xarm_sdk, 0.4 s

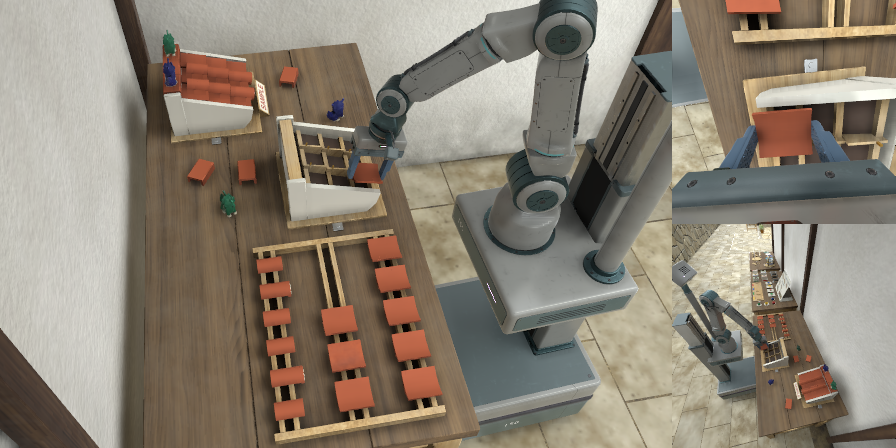R 390 -157 96, 24 -1 -97, 97 -5 24, 65. Base. Camera 690 795 1169, -14 -60 -79, -97 23 1
arm.set_servo_cartesian([390.2, -157.1, 96.4, 166.0, -0.3, 86.9])
arm.set_gripper_position(504)
base.move(0.0, 0.0, 0.0)

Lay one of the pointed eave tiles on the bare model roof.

arm.set_servo_cartesian([392.6, -157.6, 92.0, 166.0, -0.3, 86.9])
arm.set_gripper_position(417)
base.move(0.2, 0.0, 0.0)
